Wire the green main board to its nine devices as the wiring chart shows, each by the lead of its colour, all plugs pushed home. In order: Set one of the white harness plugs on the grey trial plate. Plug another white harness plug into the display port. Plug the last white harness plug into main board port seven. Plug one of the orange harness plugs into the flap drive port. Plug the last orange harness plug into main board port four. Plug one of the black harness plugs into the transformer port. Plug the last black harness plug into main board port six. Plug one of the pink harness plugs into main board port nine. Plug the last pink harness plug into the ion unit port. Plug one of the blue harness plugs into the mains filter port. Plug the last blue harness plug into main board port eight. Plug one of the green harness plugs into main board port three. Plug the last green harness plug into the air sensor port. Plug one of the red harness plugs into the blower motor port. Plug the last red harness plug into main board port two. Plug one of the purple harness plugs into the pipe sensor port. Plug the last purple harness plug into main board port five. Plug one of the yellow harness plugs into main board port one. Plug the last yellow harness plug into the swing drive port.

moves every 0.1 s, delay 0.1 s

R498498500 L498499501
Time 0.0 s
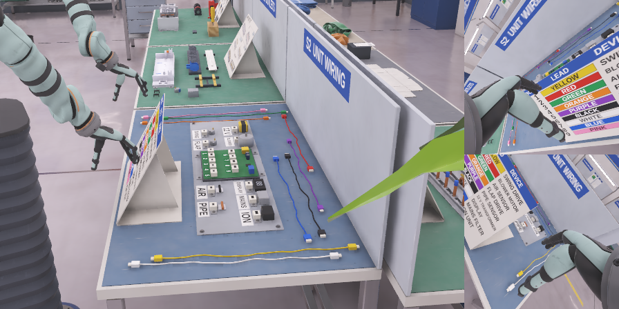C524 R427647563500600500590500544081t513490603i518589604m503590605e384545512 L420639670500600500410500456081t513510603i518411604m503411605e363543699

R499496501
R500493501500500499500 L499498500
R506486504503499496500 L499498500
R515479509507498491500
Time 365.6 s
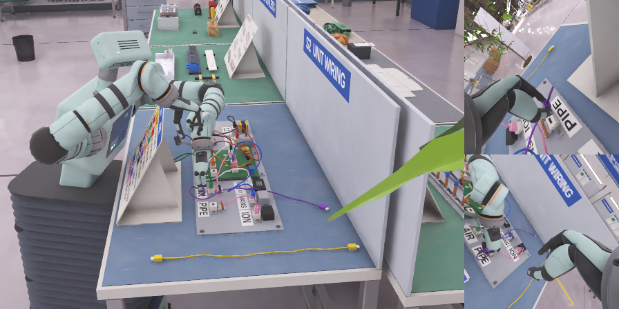C524 R474640592506600498594494534019t513517605i513561605m505536562e392629553 L477698617502600500492500600004t512472604i513449605m506462553e483653714

L499516501500499500500t501491497i501510497
L499505501t502494498i501506498
L499500501t501495499i500505499m500501501
Lm500501502
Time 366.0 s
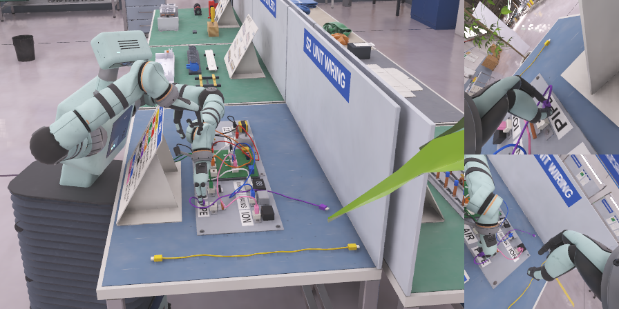C524 R474639592507600498594494534019t513517605i513561605m505536562e392629553 L477705617502600500491500600005t512473604i513448605m506462553e482658713

hold
L500498501i501506498m500500502
hold
hold
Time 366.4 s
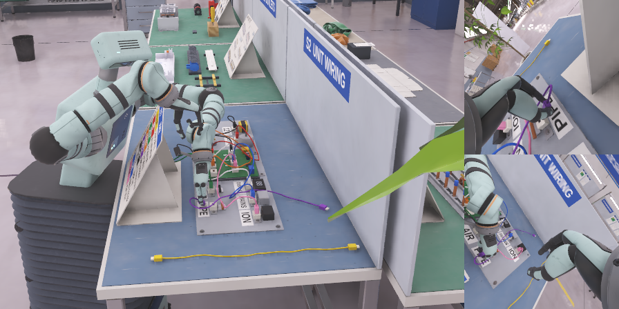C524 R474639592507600498594494534019t513517605i513561605m505536562e392629553 L477705617502600500491500600005t512473605i513448606m506463555e482658713

hold
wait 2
R499498502
R499498503
hold
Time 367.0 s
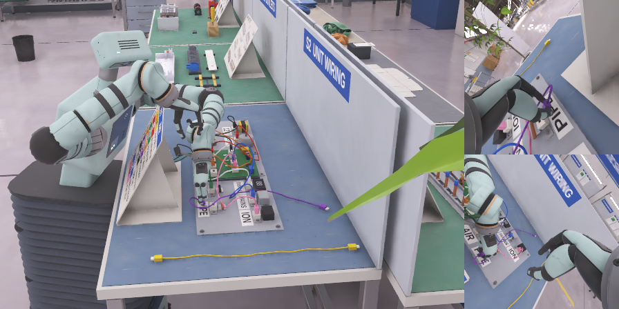C524 R474639592507600498594494534019t513517605i513561605m505536562e392629553 L477705617502600500491500600005t512473605i513448605m506463555e482658713

hold
hold
L500499502499500501500
L502500502499500502500
R500498502 L506500502
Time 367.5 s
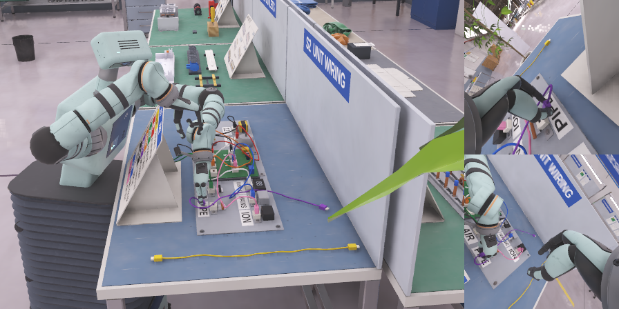C524 R474639592507600498594494534019t513517605i513561605m505536562e392629553 L477705617502600500491500600005t512473605i513448605m506463555e482658714

L508499502
L508497502
L508495502
L508494502
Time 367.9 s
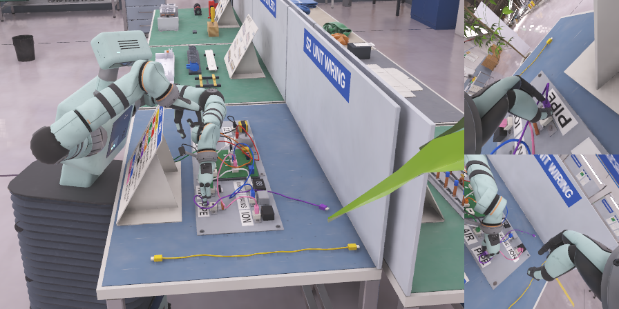C524 R475639592507600498594494534019t513517605i513561605m505536562e392629553 L481705617500600500491500600005t513473605i513448605m506463555e483659714

L507496502
L506497502
L503498502
L501498501
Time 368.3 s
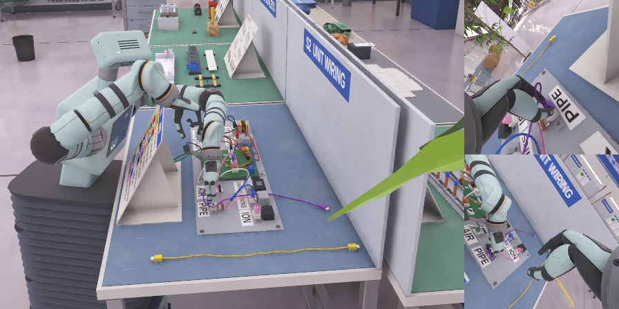C524 R475639592507600498594494534019t513517605i513561605m505536562e392629553 L484704618500600500491500600005t513473605i513448605m506463555e483659715

hold
L499496501
L499494501
L499493501
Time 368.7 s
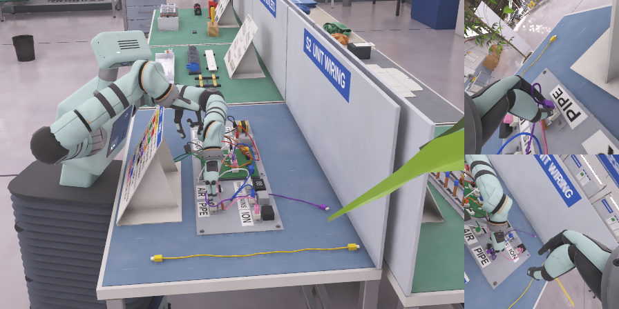C524 R475639592507600498594494534019t513517605i513561605m505536562e392629553 L485703617500600500491500600005t513473605i513448605m506463555e483659715

L500494502
L503496502
L506497502
L505498502
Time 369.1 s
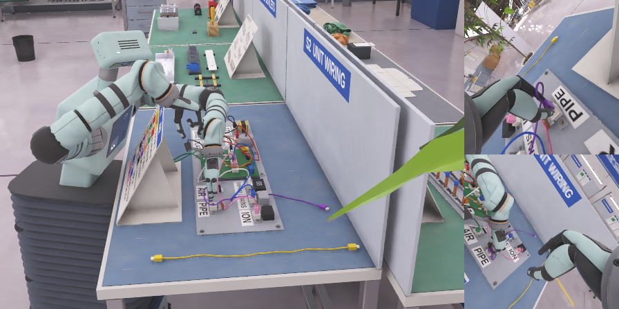C524 R475639592507600498594494534019t513517605i513561605m505536562e392629553 L485701618500600500491500600005t513473605i513448605m506463555e483658715

hold
hold
hold
hold
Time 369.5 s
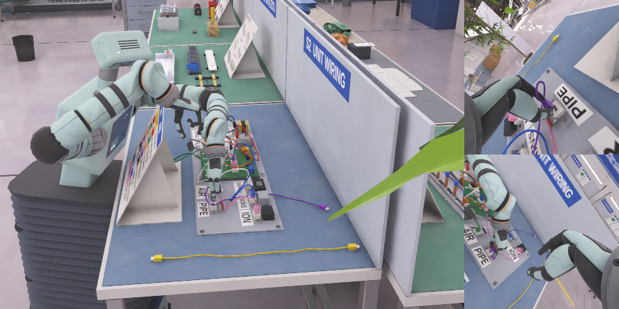C524 R475639592507600498594494534019t513517605i513561605m505536562e392629553 L487701618500600500491500600005t513473605i513448605m506463555e483658715

hold
hold
L499499500
L499500500
L499502500
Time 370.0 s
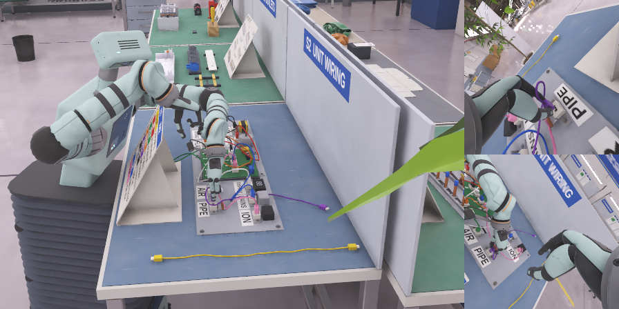C524 R475639592507600498594494534019t513517605i513561605m505536562e392629553 L487702618500600500491500600005t513473605i513448605m506463555e483658715

L499502501
L499502501
L499501501
hold
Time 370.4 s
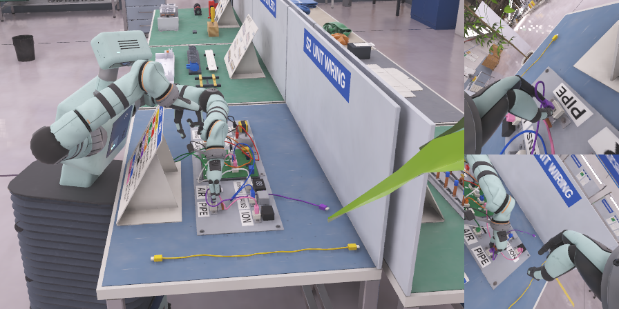C524 R475639592507600498594494534019t513517605i513561605m505536562e392629553 L487703617500600500491500600005t513473605i513448605m506463555e483659714

R499498501 L499500501t501493498i501507498
Lt501492498i501508498m500500499
Lt501490497i501509497
L499500501t501487496i502513496
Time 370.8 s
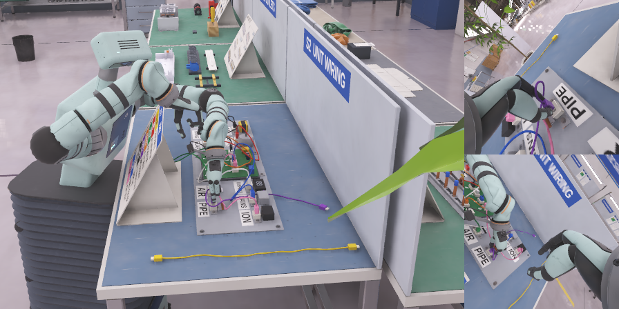C524 R475639592507600498594494534019t513517605i513561605m505536562e392629553 L487703617500600500491500600004t513473605i513449605m506463555e483659714

L499502502t503476490i504523490
L499504502t505466482i507532481
L499505503500505500500i507532481m500500499
L498506503500508500500
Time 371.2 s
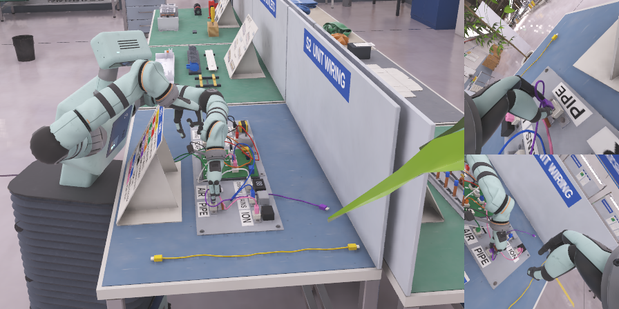C524 R474639592507600498594494534019t513517605i513561605m505536562e392629553 L487704618500600499492501600002t512471604i514449605m506463555e483660714

L498506502501501500500
L498506501501493500500m500499499
L499505500500490500500
L500505500500491500500
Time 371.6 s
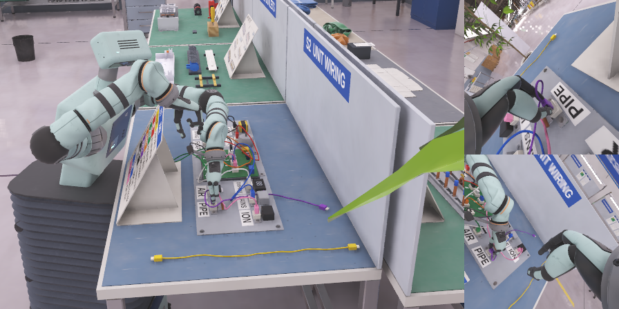C524 R474639592507600498594494534019t513517605i513561605m505536562e392629553 L486704618500600500492500600002t513471604i513449605m506463554e483660714

L501505501500498500500
L501505502500506500500
L500504502501508500500
L498503502500505500500
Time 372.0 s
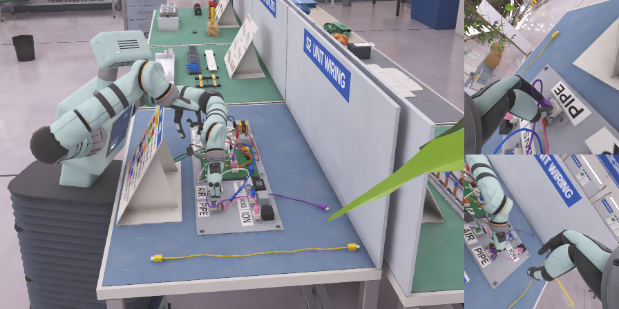C524 R475639592507600498594494534019t513517605i513561605m505536562e392629553 L487705618500600499490501600003t512471604i513449605m506462553e483661715

L497504502500501500500
L498505501500498500500
L499505501
hold
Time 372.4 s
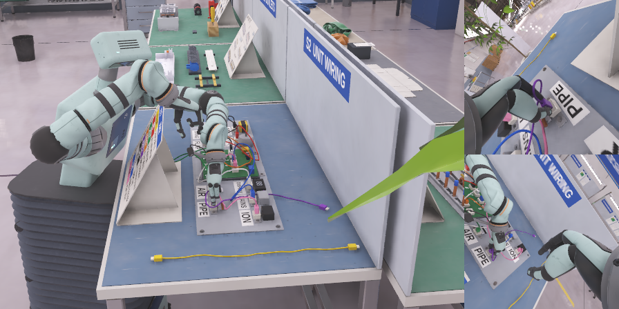C524 R474639593507600498594494534019t513517605i513561605m505536562e392629553 L487706618500600499491501600003t512471604i513449605m506462553e483661715

L499505501
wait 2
L499500501t503482493i503518493
Lt500501500i500501500
L499500501i500499500
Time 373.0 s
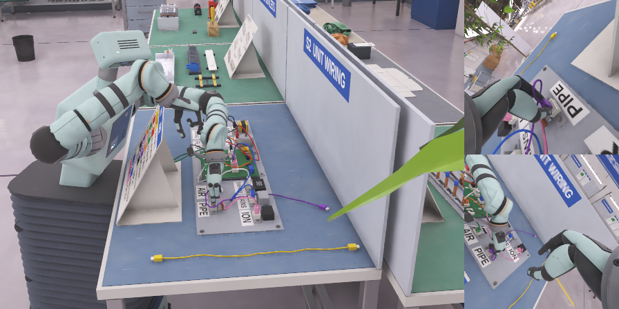C524 R474639592507600498594494534019t513517605i513561605m505536562e392629553 L487706618500600499491501600003t512471604i513449605m506462553e483661715

L499497502t500501500i500498500
L500485503t500501500i500498500
L502469504500499499500t500502500i500498500
L502454509500499498500t501508500i500492500m500502503
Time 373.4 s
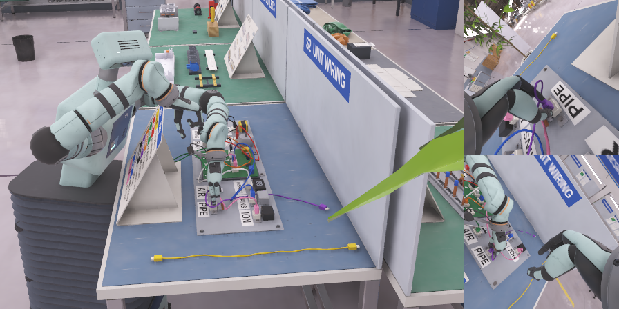C524 R475639592507600498594494534019t513517605i513561605m505536562e392629553 L487703618500600499491501600007t512474604i513446605m506462553e483660715

L503445516499499496500t501507500i500494500m500501503
L503446526499497494500m499502506
L503451535499496493500m499501506
L503458545500495494500m499500505
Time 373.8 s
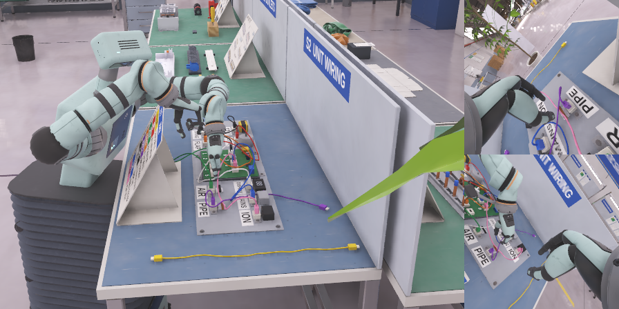C524 R474639592507600498594494534019t513517605i513561605m505536562e392629553 L489682624506600498488502599016t512481604i513440605m506463556e484646722

L504465551501495495500m500499503
L504472555501495498500
L505477558502494500500m500500501
L506479559503494502500m500500501
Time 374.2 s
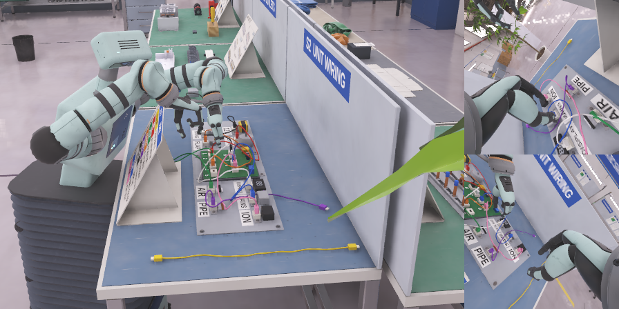C524 R475639592507600498594494534019t513517605i513561605m505536562e392629553 L491667645514599499481504598017t512481604i513440605m505463561e484636742

L507481559503495504500
L508482559503495505500
L508482559503495505500
L508482559504495503500
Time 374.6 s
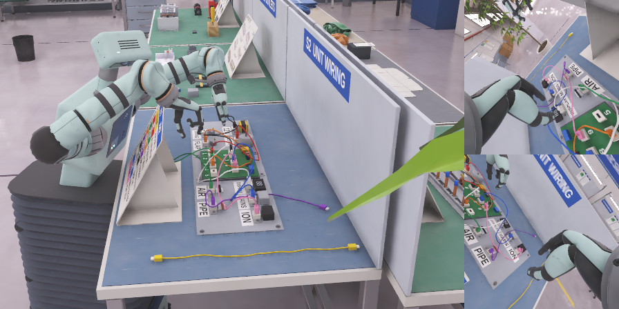C524 R475639592507600499594494534019t513517605i513561605m505536562e392629553 L494659671510599502473501596017t512481604i513440605m505464562e478632764

L508482559504495500500
L507481559503496497500
L507481559503497493500
L507482559504497487500
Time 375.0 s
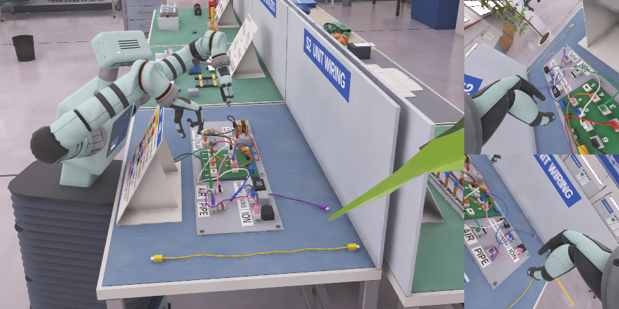C524 R475639592507600498594494534019t513517605i513561605m505536562e392629553 L497651696510599507466497594017t512481604i513440605m505464562e467630782

L506484557504497482500
L504488546503498482500
L502492533502499485500
L500496517502499492500
